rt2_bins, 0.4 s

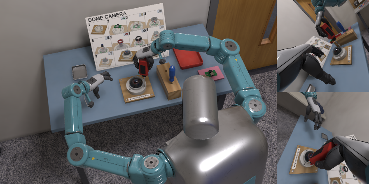R 593 -35 196, 0 0 -100, 74 67 0, 36, tips 15 22 124, 23 73 125, 7 73 125. L 622 178 152, 14 -35 -93, -35 86 -37, 90, tips 15 6 125, 24 -99 126, 6 -100 125. Base. Camera -343 524 1487, 51 -28 -81, -53 -85 -4

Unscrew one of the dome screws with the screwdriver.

0 127 128 123 128 128 128 198 128 128 128 128 128 128 128 128 128 128 128 128 128 128 128 17 128 128 128 128 128 128 128 128 128 128 128 128
